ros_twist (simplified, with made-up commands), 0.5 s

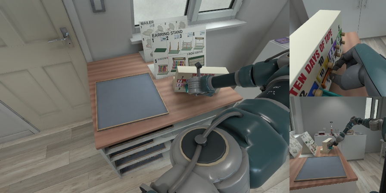R 196 -709 886, 39 -51 -77, -80 -60 0, 0, tips 18 37 124, 19 57 126, 6 45 63, -10 42 56, -22 41 51. Base. Head -50 48. Camera 102 -68 1421, 43 -51 -74, -77 -64 0

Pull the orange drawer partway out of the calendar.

twist: {linear: {x: -0.012, y: 0.016, z: -0.001}, angular: {x: 0.00, y: 0.00, z: 0.00}}
gripper: {position: 0.000}
thumb: {thumb_x: 0.001, thumb_y: 0.003, thumb_z: -0.002}
index: {index_x: 0.001, index_y: -0.004, index_z: -0.003}
middle: {middle_x: 0.000, middle_y: 0.000, middle_z: 0.000}
ring: {ring_x: 0.000, ring_y: 0.000, ring_z: 0.000}
little: {little_x: 0.000, little_y: 0.000, little_z: 0.000}
cmd_vel: {linear: {x: 0.000, y: 0.000}, angular: {z: 0.000}}
head: {pan: 0.00, tilt: 0.00}
